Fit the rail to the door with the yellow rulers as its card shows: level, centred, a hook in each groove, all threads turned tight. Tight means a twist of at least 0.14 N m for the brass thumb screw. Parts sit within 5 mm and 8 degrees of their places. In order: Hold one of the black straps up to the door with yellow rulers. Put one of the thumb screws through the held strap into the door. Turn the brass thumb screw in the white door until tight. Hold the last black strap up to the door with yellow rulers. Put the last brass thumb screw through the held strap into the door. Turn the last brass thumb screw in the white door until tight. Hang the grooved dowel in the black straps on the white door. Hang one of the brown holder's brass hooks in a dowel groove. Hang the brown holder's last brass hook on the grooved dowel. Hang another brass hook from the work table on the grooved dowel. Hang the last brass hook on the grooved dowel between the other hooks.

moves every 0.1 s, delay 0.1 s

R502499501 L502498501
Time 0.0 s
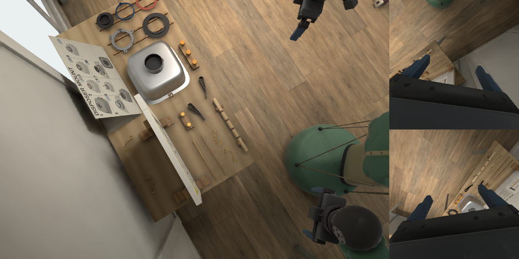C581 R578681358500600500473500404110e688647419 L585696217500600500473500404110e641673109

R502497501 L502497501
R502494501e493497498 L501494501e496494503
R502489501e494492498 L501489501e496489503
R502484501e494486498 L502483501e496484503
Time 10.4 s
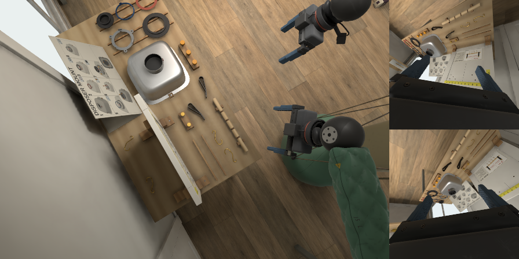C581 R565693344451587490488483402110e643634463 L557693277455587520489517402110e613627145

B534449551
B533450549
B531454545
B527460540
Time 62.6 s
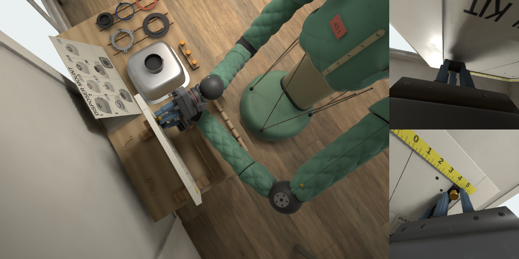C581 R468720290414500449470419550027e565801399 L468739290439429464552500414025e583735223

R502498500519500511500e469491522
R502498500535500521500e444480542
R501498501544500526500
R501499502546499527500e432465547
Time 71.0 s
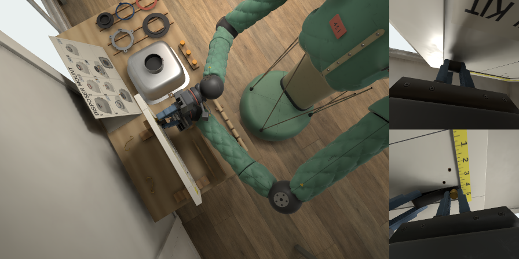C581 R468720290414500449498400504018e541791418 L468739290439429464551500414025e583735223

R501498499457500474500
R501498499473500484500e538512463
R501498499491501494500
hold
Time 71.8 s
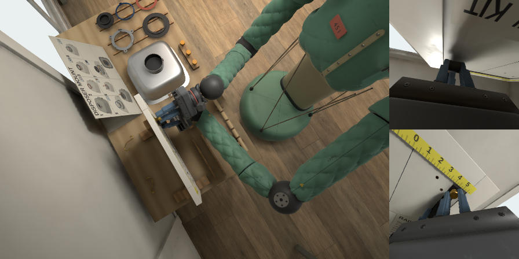C581 R468720290414500449470419550019e566801399 L468739290440429464552500414025e582735223

hold
R502498499503500502500
R503497499519499512500e466490524
R503497500537499522500e440479545
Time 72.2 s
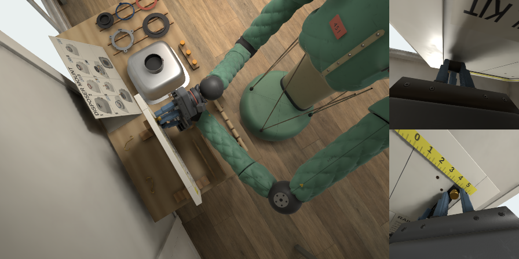C581 R468720290414500449472416546027e565801399 L468739290440429464551500414025e582735223

R500499502545500527500e429469550
R500499501547500528500e430462547
R501499500547500528500e433457541
R502498499547500527500e438454535
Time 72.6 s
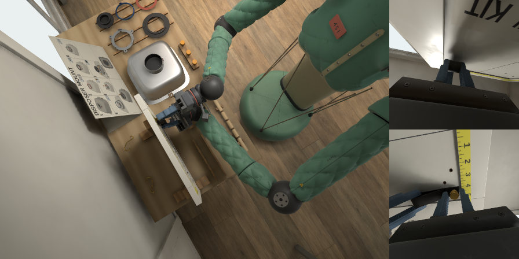C581 R468720290414499449515404476027e533786423 L468739290440429464552500414025e583735223

R502498499548500528500e441451530
R502498499547500527500e447451525
R502498500547500527500
R502498500546499527500e457451516
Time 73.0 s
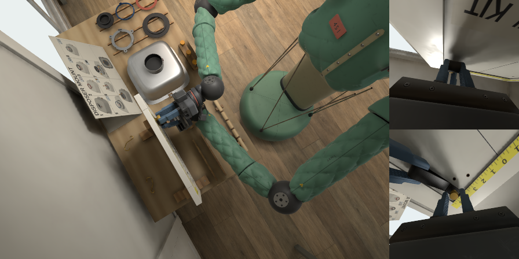C581 R468720290414499449543446428027e515770433 L468739290439429464552500414025e583735223

R501498499547499527500
R501498500547500527500e464451509
R502498499547500527500
R502498499548500528500e471454504
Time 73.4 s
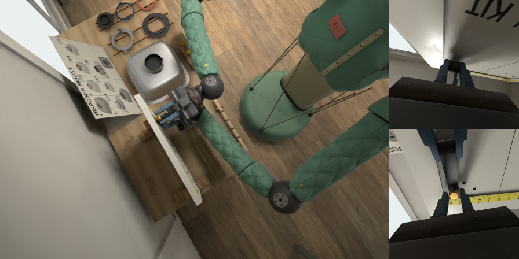C581 R468719290414500449548532418027e496745439 L468739290440429464552500414025e583735223

R502499499547500527500e474455501
R501498499547500527500
R502498499547499528500e479458498
R502498500548500528500
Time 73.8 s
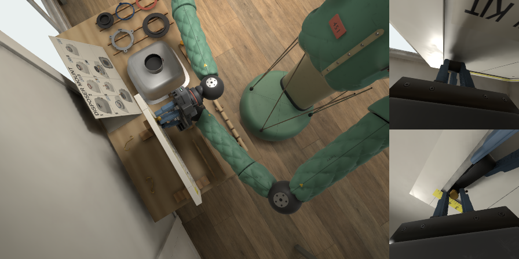C581 R468720290414500449522590463027e486727440 L468739290439429464552500414025e583735223

R502498500547500527500e482459495
R502498499547500528500
R501498499546500527500e486460492
R502499499547500527500
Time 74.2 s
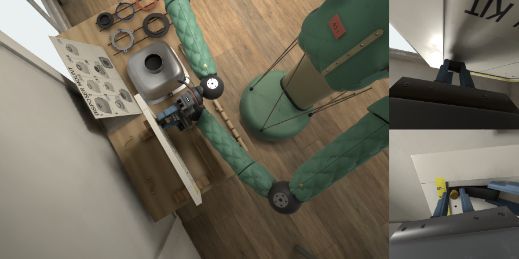C581 R468720290414500449487597521027e480714439 L468739290440429464552500414025e583735223

R502498499547500527500e488459488
R502499500547500528500
R501498499547500528500e490458487
R502499499547500527500
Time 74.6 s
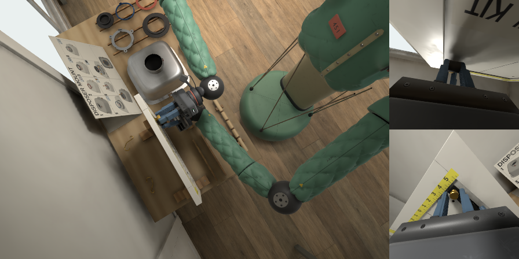C581 R468720290414500449453541578027e474692434 L468739290440429464552500414025e583735223

R502497499547500528500e493457482
R502498500544500526500
R501498500528500516500
hold
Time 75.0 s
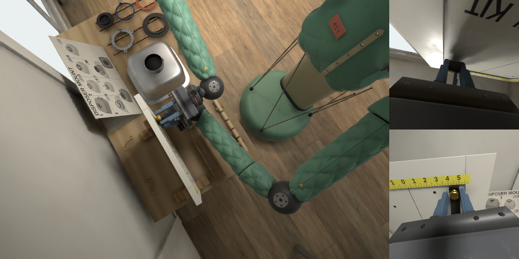C581 R468719290414500449450475583027e472677429 L468739290440429464552500414025e583735223

hold
R502498500500500500473
hold
hold
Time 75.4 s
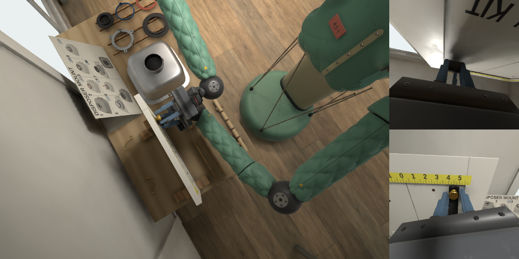C581 R468720290414500449450473583027e472676429 L468739290439429464552500414025e583735223

hold
hold
hold
hold
hold
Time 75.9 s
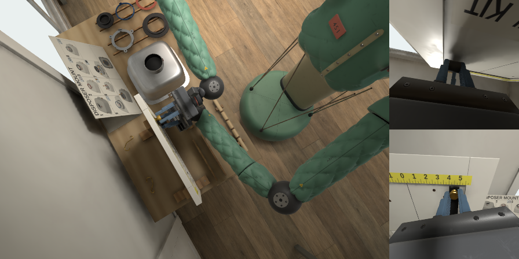C581 R468720290414500449450473583018e472676428 L468739290439429464552500414025e583735223

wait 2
R502498499481500489500e501517504
R502498499463500478500
R502498500455500474500e506545512
R502498500455500473500
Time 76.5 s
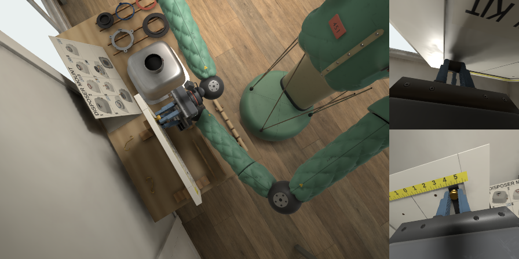C581 R468720290414500448449513585018e473683431 L468739290439429464551500414025e583735223

R502498499455500473500e508542510
R502498499456500474500
R502498499455501473500e510541507
R502498499455501473500
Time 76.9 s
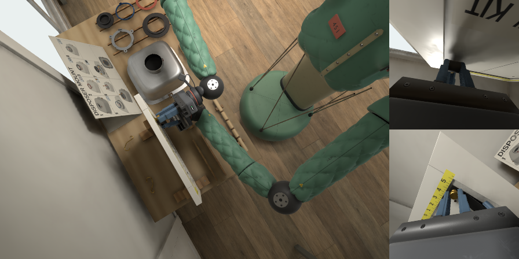C581 R468720290414500448472584547018e477705437 L468739290439429464552500414025e583735223

R502498499455500473500e513539505
R502498499455500474500
R502498499455500474500e514538504
R502498499455500473500
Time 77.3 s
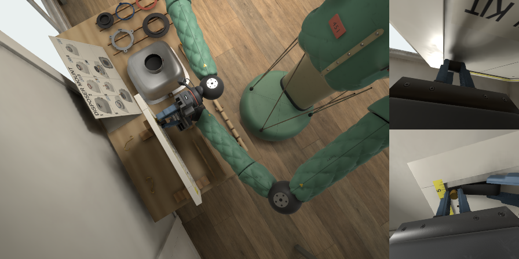C581 R468720290414500449510598484018e483722439 L468739290439429464552500414025e583735223

R502498499454500473500e518540501
R502498499454500473500
R502498499455500474500e521541497
R502498499455500474500
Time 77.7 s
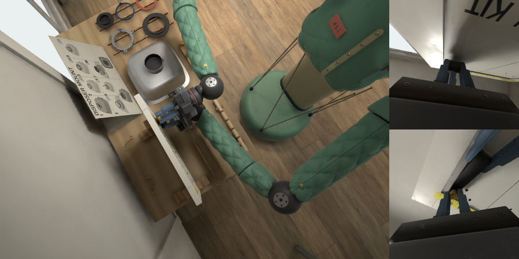C581 R468720290414500449543556429018e492739440 L468739290439429464552500414025e583735223

R502498499455500474500e526542494
R502498499454500473500
R502498499454500473500e532545489
R502499499454500473500
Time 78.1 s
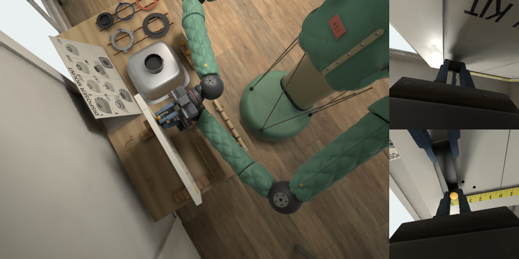C581 R468719290414500449551492415019e500753438 L468739290440429464552499414025e583735223

R502499499455500474500e538546483
R503499498455500474500
R503499498454500473500e546546475
R503499498454499473500
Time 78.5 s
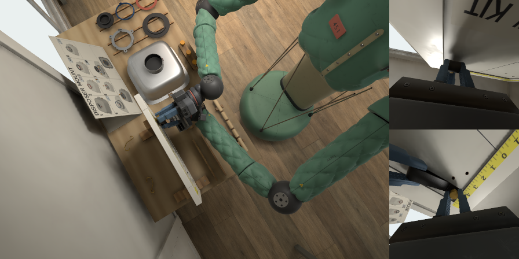C581 R467719290414500449530420449019e522777429 L468739290439429464552499414025e583735223

R504499498454499473500e555543466
R504499498453500473500e560542459
R504498498453500473500e563537453
R504498499456500474500e561531452
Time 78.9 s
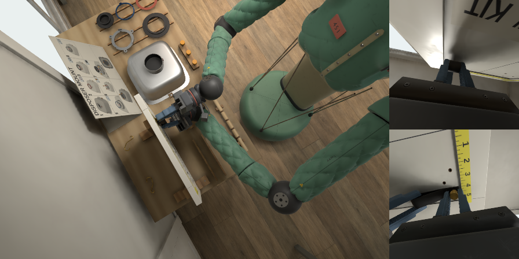C581 R467720290414500449493401511019e546794414 L468739290439429464552499414025e583735223

R504498500472500484500
hold
R503498500498500499500
hold
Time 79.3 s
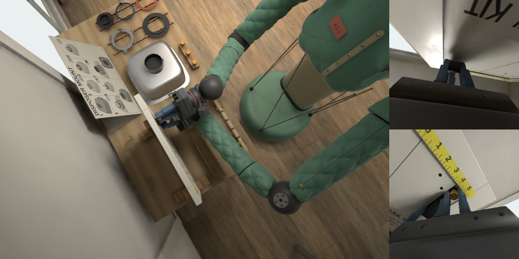C581 R467720290414500449480409535018e557799406 L468739290439429464551499414025e582735223

R503498500500500500512 L502498500500500501521
hold
hold
L501499501500500500500
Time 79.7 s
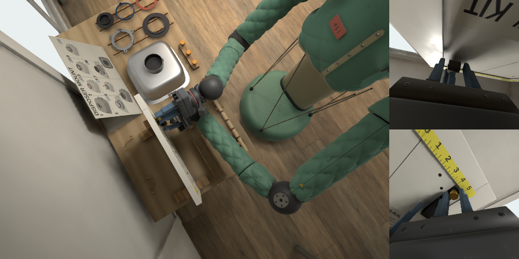C581 R467719290414500449479409535030e557799406 L468739290440429464551500414046e583735223

R504499499
R508499502 L503501501
R514498506 L506504502
R520498511e508503508 L510508505
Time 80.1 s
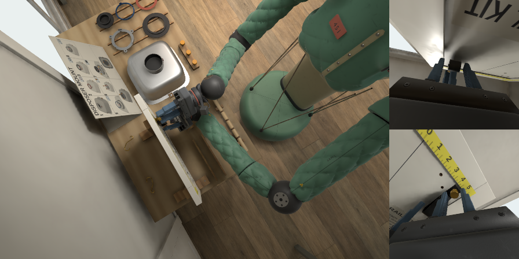C581 R470720291414500449479409535030e559800407 L469740291439429464551500414046e583736224

R525498514e510504511 L513512507
R522499513e510503510 L515514509
R517498509503500502500 L515515509500500500512
R509498504519500511500e473489523 L512512507500501498500
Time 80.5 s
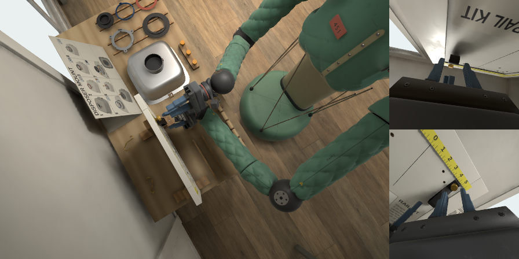C581 R479719296414500449480408534030e563801412 L474746294439429464551500414046e585740225

R503499501537500522500e442475539 L509510505499501495500
R500498501546500528500e429464543 L508510505497502489500
R500499501548500528500e429458540 L509512506497503485500
R501498500549500528500 L510512506496504483500
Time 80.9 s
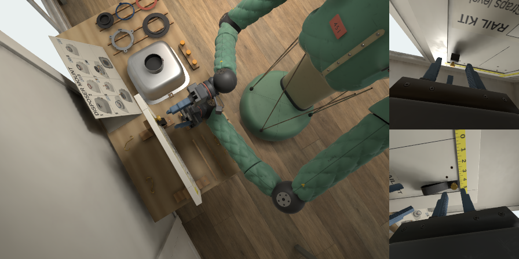C581 R479720297414499449511402483030e545793425 L477751296431436467549492413058e587740223

R502498499548500528500e439452528 L511512506496504482500e510490483
R503498499548499528500 L511513506496504481500
R501498500549499529500e447448520 L511514506496504481500
R501499500548500528500e453450514 L511515506496504481500
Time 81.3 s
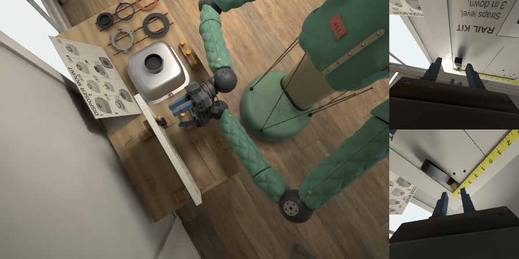C581 R480720297414499449547457423030e515769440 L482758299413458476538473412058e593736214

R501498499549500528500 L512515506496504481500
R502498499548500528500e463452506 L512514506496504481500e506486487
R502498499547500528500 L512514506496504481500e504485488
R501498499548500528500 L512514506496504481500e503485489
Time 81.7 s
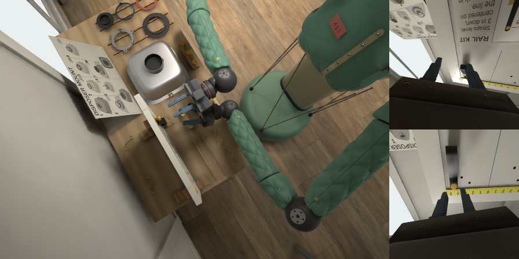C581 R479720297414499449549528417030e502753443 L486764301404480482525460412058e596732209

R501499500545500525520 L513515505496504482500e502485490
R501501502529499514500 L513514506496504482500e500483491
R502505505512499501500 L513514506496504481500e498482492
R503510510504498491500 L514515506496504480500e497482493
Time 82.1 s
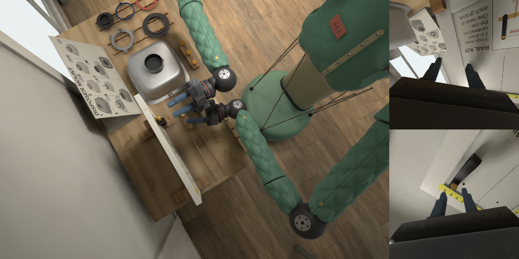C581 R479720297414502448535576445047e492737445 L491771304401505488508451413058e597725205

R502514515503498486500 L514515506496504481500e495481494
R501517517503498484500 L514514506496504481500e493480496
R501519518504498483500 L514515505496504481500e492479497
R503520519504497482500 L514515505497504481500e490477498
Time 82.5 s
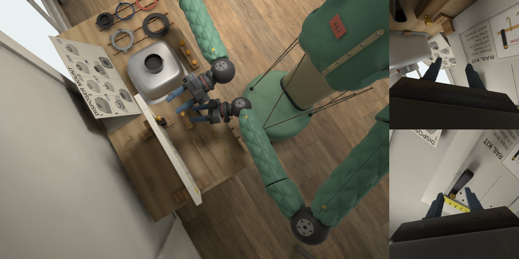C581 R479728305419525447553569451050e493733454 L497779307407536493485446417058e595715202

R503519519504498482500 L513513504497504481500e488475499
R503520519504498482500 L512511504497505481500e486472500
R503520519504497482500 L512510503496505481500
R503519519504497482500 L511509503497505481500
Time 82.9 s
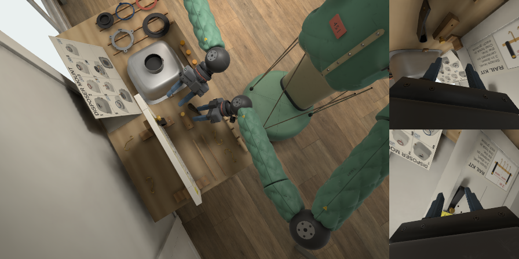C581 R480736312429545446569557456050e494729462 L501784308418556497468448421058e591707202

R504518520504498482500 L510508503497506481500
R504518520504498482500 L510507502497506481500
R504518519504498482500 L509506502497506481500e481466508
R504519519505497482500 L508505502498506481500e479465512
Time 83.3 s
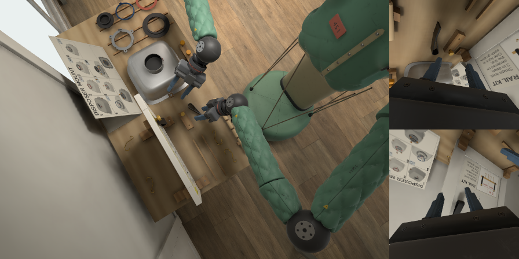C581 R481746322447567447585537462050e497721475 L505788310438579500446458427058e583692204

R504518520505497482500 L507503501498506481500
R504517520504498482500 L507503500498506481500
R505517520504498482500 L507502500498506481500
R505517520504497482500 L507502500498506481500
